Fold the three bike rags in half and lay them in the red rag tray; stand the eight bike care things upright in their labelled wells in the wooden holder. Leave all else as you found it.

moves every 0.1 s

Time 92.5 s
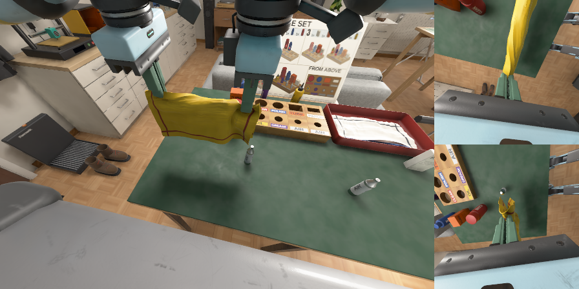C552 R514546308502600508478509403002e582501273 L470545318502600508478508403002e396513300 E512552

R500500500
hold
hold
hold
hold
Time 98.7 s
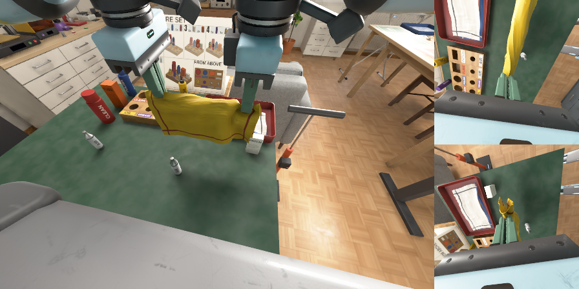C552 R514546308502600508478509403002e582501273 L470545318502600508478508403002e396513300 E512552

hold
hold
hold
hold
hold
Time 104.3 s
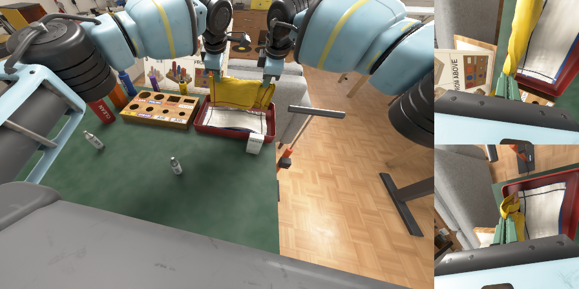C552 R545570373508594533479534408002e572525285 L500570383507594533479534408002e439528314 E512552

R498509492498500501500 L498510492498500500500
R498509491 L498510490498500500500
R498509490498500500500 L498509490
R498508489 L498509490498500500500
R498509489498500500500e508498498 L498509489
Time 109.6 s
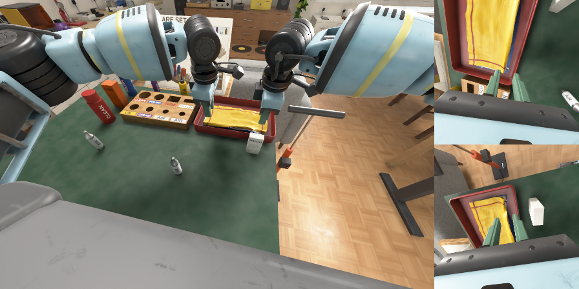C552 R537580339503599515479516404027e591522278 L493580349503599515478516404027e419529313 E512552

R499483496499500500503e500496499 L499483495499500500503e500488498
R500488497499500500500e498492499 L499488497
R500493498 L500492498499500501500
R499496499 L500496499
hold
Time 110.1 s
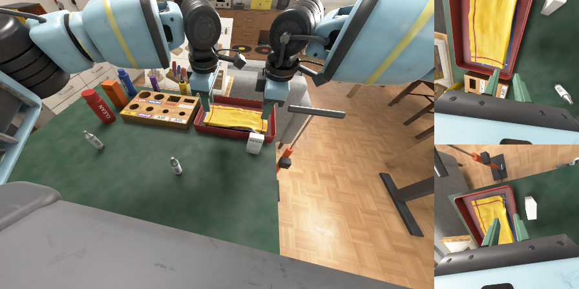C552 R537573337503599514478514403030e591519277 L492573347503599514478514403030e419525312 E512552

hold
hold
R500500500500499500500 L499500499500498499500
R500500499499497499503 L498500496500497499500
R500501498499493499500 L496500493500495499500
R499501497500490498503 L495500490499491499503
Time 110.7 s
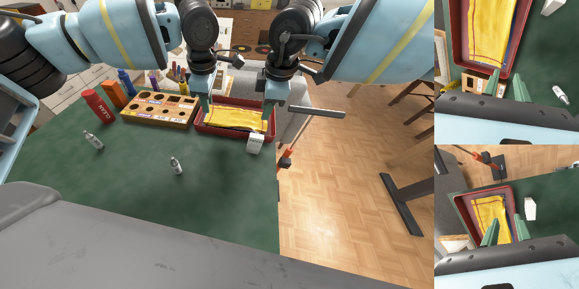C552 R536573337504599513482514403033e590519277 L492573346503599514481514403030e417525312 E512552

R498501496500488497500 L493500486499488499500
R498500496500486496503 L491501483499487498500
R498500495500484496500 L490501482498485498500
R498501495499483496503 L491500481498485498503
R499501495499483496500 L491500481498485498500
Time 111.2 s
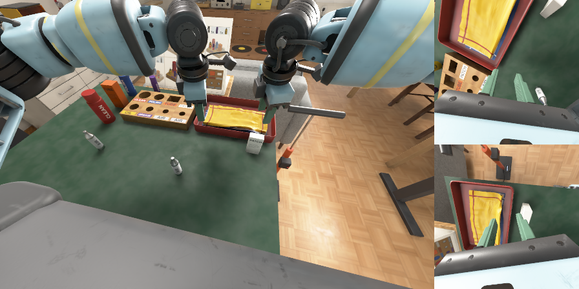C552 R536573335506599515509514401042e591519277 L487573338503599512506512401036e411525310 E512552

R498501495499483496504 L490501482498485498500
R498501495500484496500 L490501481498485498500e488497495
R498501495500484496503 L490500481499484498503e487495494
R498501495500483496500 L491500481499484498500
R498501495499483496503 L491500481498485498500
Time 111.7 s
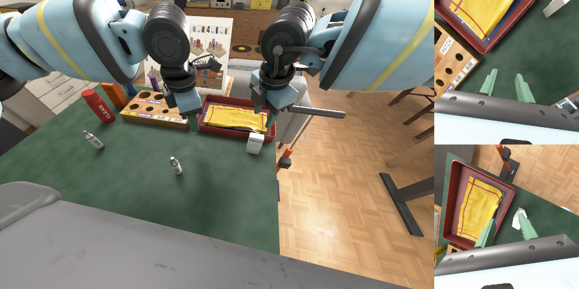C552 R534574332509598517544511411048e591519277 L481573326504599511538509408039e403524307 E512552

R498501495499483496500 L490500482498485498500
R498501495499483496503 L490500482498485498503
R498501495500484496500 L490500481498485498500
R498501495500484496503 L491500481498485498500
R498501495499483496500e500497499 L491501482499485498500
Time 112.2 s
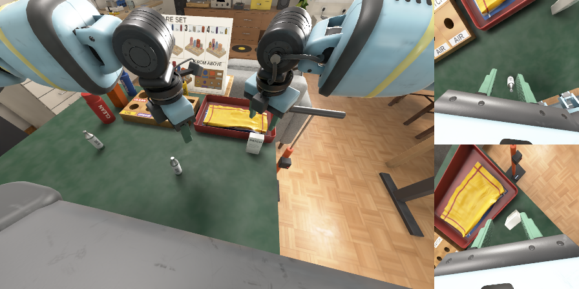C552 R533574329511598519569506427058e591519277 L476573317505599509561504421042e396524304 E512552

R498501495499483496503e499495499 L491501482499485498503
R497503495500484497500 L491503483498485498500
R497506495500484498503 L493506484499485499500
R497509496500483498500 L494509486499486500500e496499497
R497510496501484498500 L495510488499487499500
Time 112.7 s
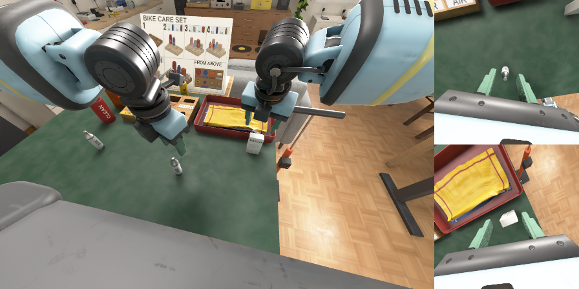C552 R532577327511597522588501453063e592519276 L472576308506599509581501442045e392524301 E512552

R497509496501487499500 L496510490499489499500
R497508496501489500503 L497509492500491500500
R499507497500492500500 L498507495500494500500
R500504499500496500500 L499504497500497500500
hold
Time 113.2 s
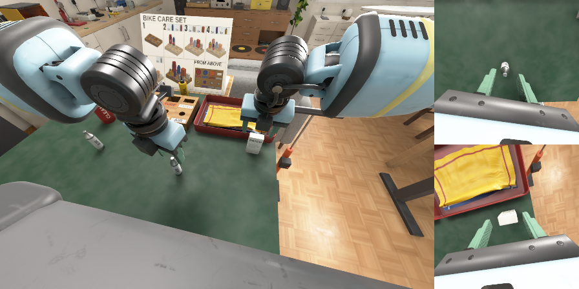C552 R530581325507597525596500473066e594521276 L470580303505599510590500457045e390526301 E512552

L500500500
hold
hold
R500502500 L500502500
R500503500500500500496 L500503501500500500497
R500505500500499500500 L500506501
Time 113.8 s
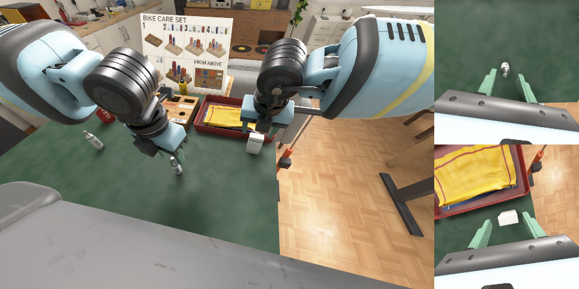C552 R530582325507597525596500474062e594521276 L470581303505599510590500457042e390526301 E512552

R501507501500499500494 L499508502500500500497
R501509501 L499511502
R501510501 L499512501
R500511500 L499512500
R500511500 L500512500500500500497
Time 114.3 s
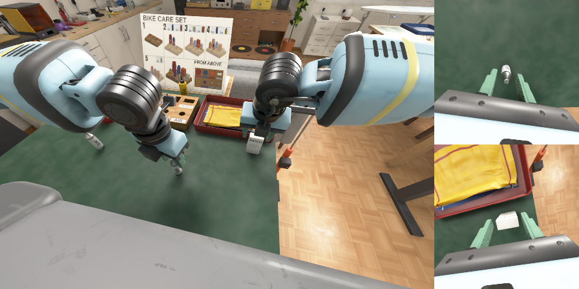C552 R531587325507597525597500474060e595524277 L469587304505599510590500457040e390529301 E512552

R500511500 L500513500
R500511500 L500513500
R500510500 L500511500e502503501
R500508500500500500497 L500509500e501500501
R500505500e499500501 L500506500
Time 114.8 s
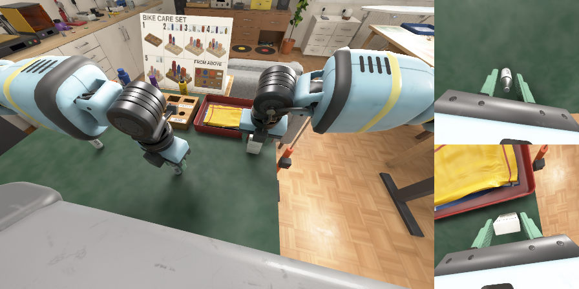C552 R531592325507597525597500474057e595527277 L469593304504599509590500457037e390531302 E512552

R500503500 L500504500
L500502500
hold
hold
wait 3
R500500500500500500497 L500500500500500500497
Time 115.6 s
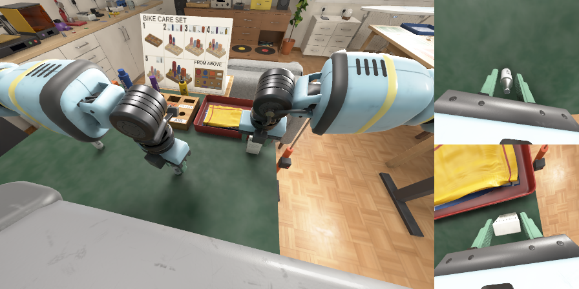C552 R531593325507597525597500474057e594527277 L469595304505599510590500457037e390532302 E512552

hold
R500500500500500500497 L500500500500500500497
R500500500500500500497
L500500500500500500497
R500500500500500500497
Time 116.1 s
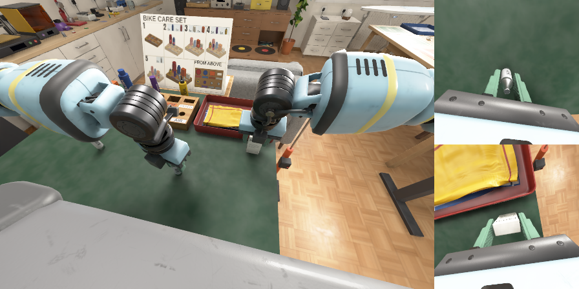C552 R531593325507597525597500474051e594527277 L469595304505599510590500457028e390532302 E512552

L500500500500500500497
R500500500500500500497
L500500500500500500497
R500500500500500500497
L500500500500500500497
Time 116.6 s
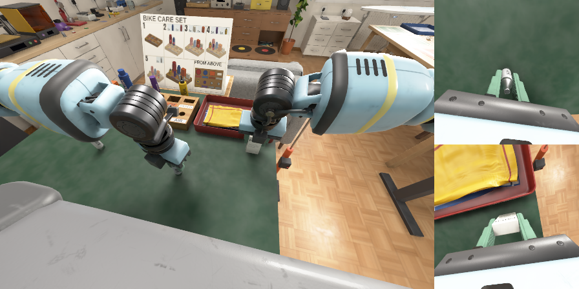C552 R531593325507597525597500474044e594527277 L469595304505599510590500457022e390532302 E512552

R500500500500500500497
L500500500500500500497
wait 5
R500498500 L500498500
R500496500 L500496500
R500492500 L500493500
R500488500 L500490500
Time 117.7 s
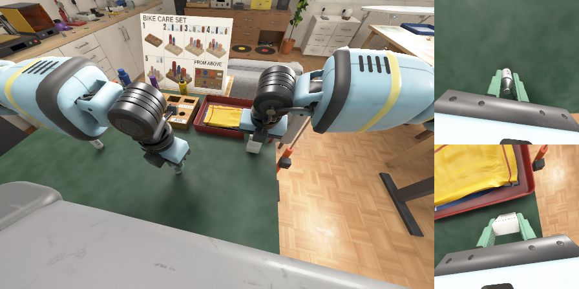C552 R531591325507597525597500474044e594526277 L469593304505599510590500457022e390531302 E512552

R501484500 L500487502
R502482500 L499484506
R503480500 L499483510500499500500
R504479500 L499482514
R506480500 L498482518
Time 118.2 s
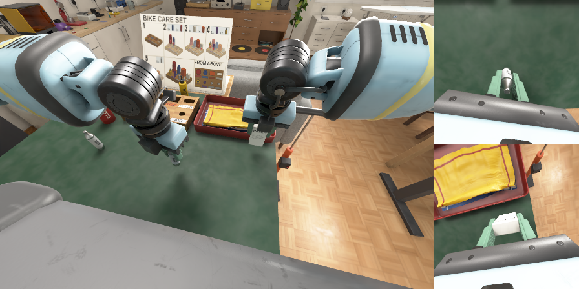C552 R532582325507597525597500474044e596521275 L469585307505599510591500458022e390528301 E512552

R508480501 L498482521500499500500
R511482503 L497484523
R515485506 L497487526500499500500
R521489511 L498491528500498500500
R526491514500499500500 L498494530
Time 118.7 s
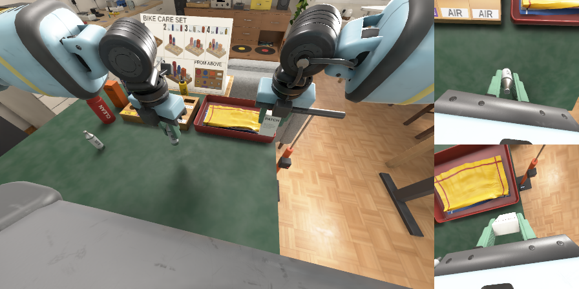C552 R538573327507597525597500474044e600518272 L468577320505599509591499459022e390526301 E512552

R529494516 L498496532501499501500
R531495518 L498497533501498501500e509498505
R532496518 L498498533500498500500e507498504
R532496518500499500500 L498498533500498500500e509499505
R532496519 L498499533501498500500e509500505
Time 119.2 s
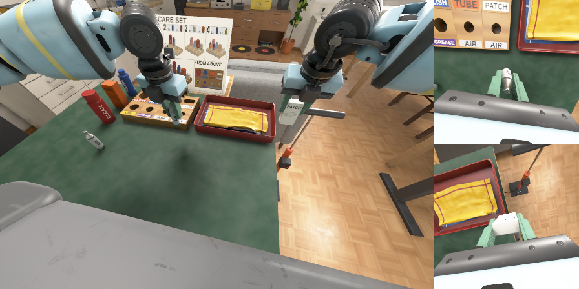C552 R555570336506597525597500475044e606520268 L467575338504599509593500462022e394526303 E512552

R531496518 L497498533501498500500
R529496516500499499500 L497498531
R526496515e503497496 L498499529500499500500
R522497512e502499498 L498501526
R519498509e503500497 L498502523501499500500
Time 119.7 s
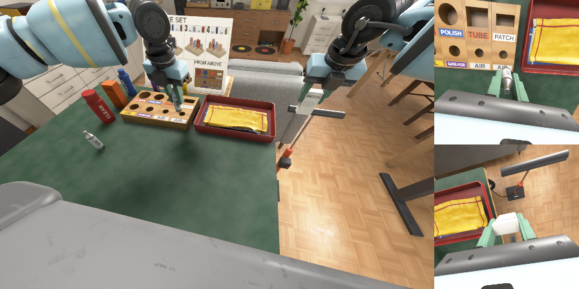C552 R572567345506597525597500477044e608521266 L465574356504600509594500465022e401526307 E512552

R514500507e502501498 L499503518
R510499505 L499502514
R506500502 L499502509
R504500501 L500501505
hold
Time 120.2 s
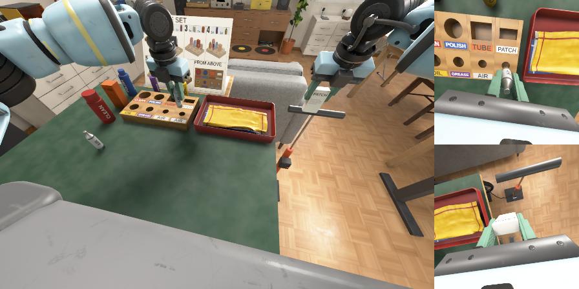C552 R577567348506597525597500477044e609521266 L465576363504599510594500465022e404527308 E512552

hold
hold
L500501501
L500504501
L500508501
L500510501
